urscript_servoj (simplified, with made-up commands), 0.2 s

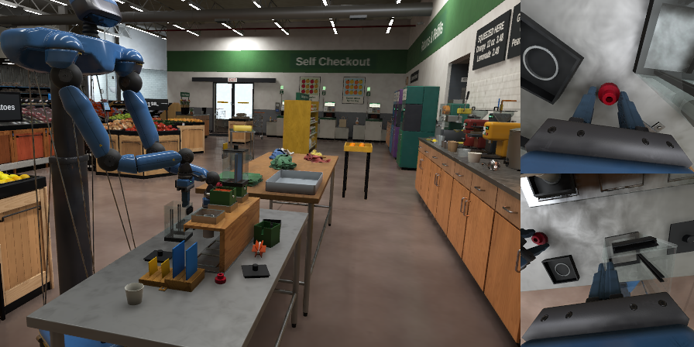R joints -37 18 80 0 -98 -148, 452 63 166, 0 0 -100, 8 -100 0, 2. L joints 7 14 60 0 -75 -66, 497 269 30, -1 0 -100, 86 51 0, 41. Torso joints 773. Base. Camera 1231 -1535 634, -26 95 -18, 96 26 3
right: servoj([-0.6425, 0.3061, 1.4036, 0.0024, -1.7082, -2.5803])
right: rq_move(249)
left: servoj([0.1248, 0.2516, 1.0471, -0.0047, -1.3056, -1.1572])
left: rq_move(145)
set_torso([0.773])
set_base([0.000, 0.000, 0.0000])

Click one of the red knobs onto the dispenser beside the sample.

right: servoj([-0.6436, 0.3076, 1.4036, 0.0001, -1.7122, -2.5795])
right: rq_move(255)
left: servoj([0.1251, 0.2505, 1.0479, -0.0047, -1.3055, -1.1575])
left: rq_move(254)
set_base([0.000, 0.000, -0.0002])
